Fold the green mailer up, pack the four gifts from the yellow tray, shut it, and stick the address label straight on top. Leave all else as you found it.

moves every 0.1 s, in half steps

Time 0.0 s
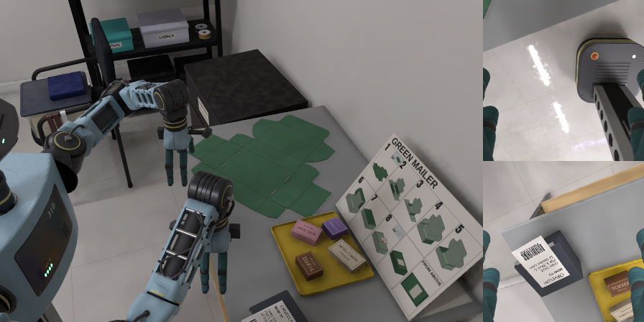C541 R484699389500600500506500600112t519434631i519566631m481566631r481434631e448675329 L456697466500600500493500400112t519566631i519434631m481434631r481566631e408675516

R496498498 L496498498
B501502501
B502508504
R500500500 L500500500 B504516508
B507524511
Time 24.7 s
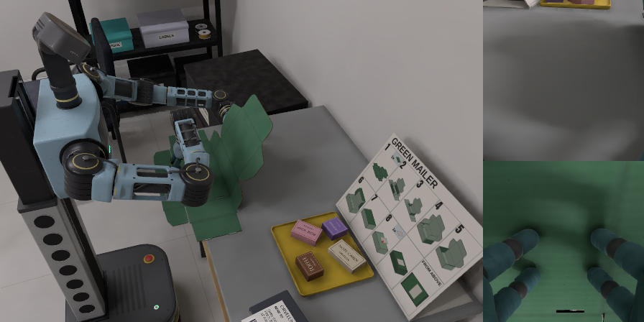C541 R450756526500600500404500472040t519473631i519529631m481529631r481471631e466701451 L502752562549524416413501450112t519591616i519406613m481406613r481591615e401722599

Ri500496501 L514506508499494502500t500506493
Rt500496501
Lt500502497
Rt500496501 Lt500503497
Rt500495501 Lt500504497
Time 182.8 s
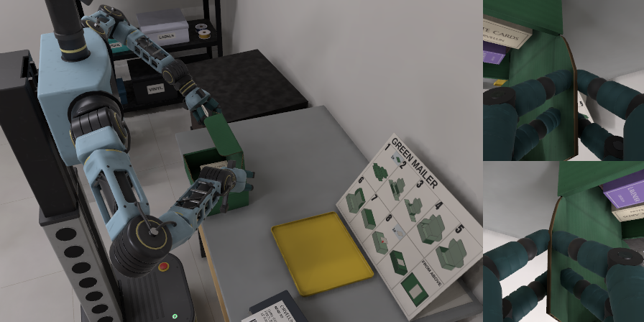C541 R495721478530564571407505535000t519486629i519498627m481503629r481490628e450663372 L474721547564565458558496581000t518512629i519500627m481492628r481504630e381656609

R465502517511562504500m500466470 L483502465489438494500i500532472m500534474
R467502523516568504500 L487502461485432494500
R469502527520572504500 L493502455482428492500m500534474
R473502528522574505500t499525487i500468471m500468472r500535475e376644576 L498500453479428488500
R474500531523574504500 L500500454477428487500
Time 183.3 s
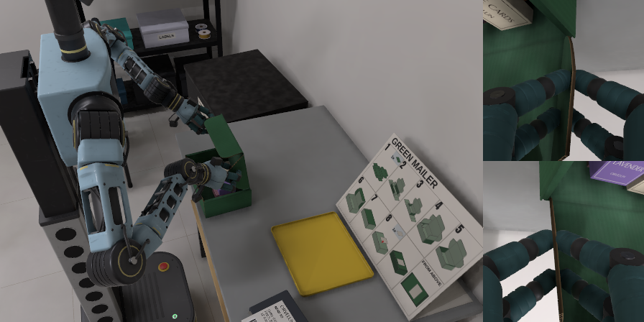C541 R490722482561558554437494577000t519487628i519500628m481501628r481489628e433685378 L472722540580559489510505599000t518512628i519499628m481492628r481504630e379671604

R474502531523568499500 L498502458479434484500
R473508524522550489500i500467469 L491508466487450477500
R473516512519530478500 L485514473496470470500t500477487i500533470m500535472
R471522502516514467500 L478520481504486463500
R470526497514504462500 L475526484509496459500
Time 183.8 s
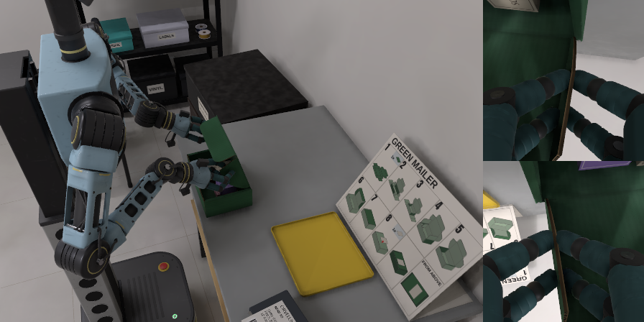C541 R486724485582541540462487591000t519487628i519500628m481502629r481490627e408698394 L470724536590542511482513598000t518511628i519499628m481491629r481504630e377689591

R471530495513500459500 L475530487511500458500
R471534495511498458500 L476532489513502459500
R472538496510496460500 L478534490513502459500
R473542499510496462500 L478540490513502459500
R473552499510496462500t500524486i500467470m500466469 L476550489513502459500i500532471
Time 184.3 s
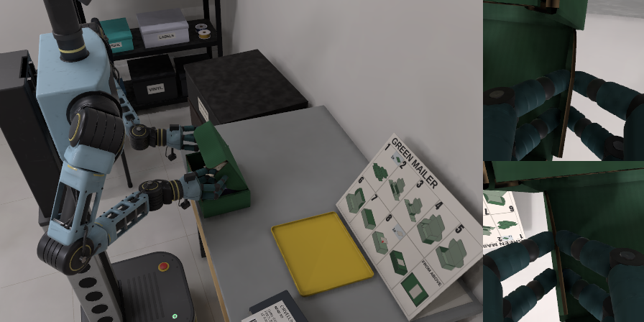C541 R482728483590511543458491590000t518488628i519500628m481501629r481489629e399696396 L466728534598510514485509598000t517511628i519499627m481492629r481505631e372693586

R507494499500500504500e496500500 L506494501497500505500e501498503
R504502500499500502500e498500499 Le498488512
R501502503501500498500 L502502501502500496500
hold
L498508499504500484500
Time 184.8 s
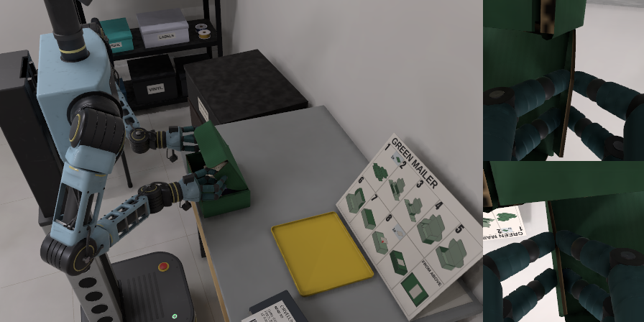C541 R482728483590508542458492591000t518488628i519500628m481502629r481489629e400697396 L466728535599508515485508599000t517511628i519499628m481493628r481505631e372694585

hold
R502504501499500502500 L500504500499502502500
R507498499495500518500 L503498499501508519500
R513490498492500535500 L506490501501514535500
R517480498491500545500e463492514 L509482500502520547500m500533473
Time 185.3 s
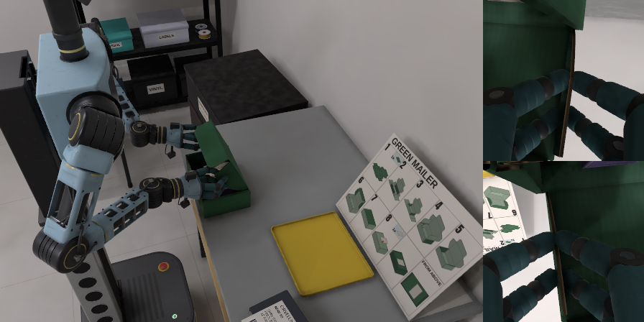C541 R483727483589521541460490591000t518488628i519500628m481502629r481490628e396696398 L467727535597520510489507599000t517511628i519499628m481493628r481505631e371692587

R519476499490498547500e505502498 L511480497499520547500
R516484504493498537500e526508494 L515486490494506536500
R512494507i500467469r500533476 L518496485489488519500
R512502507500502512500 L520502481487476507500i500534470m500532475
R514504508501504507500 L522504480486472501500
